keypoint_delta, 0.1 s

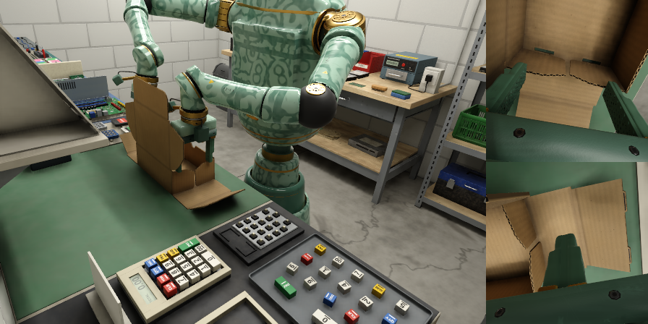R -294 411 988, -11 98 -15, -65 4 76, 0. L -108 426 782, -1 100 1, 76 0 65, 87. Base. Camera 504, 3 47 88, 100 -5 0

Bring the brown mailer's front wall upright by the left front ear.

R465502535519502509519503509 L499508500498501497505501503 B500500500
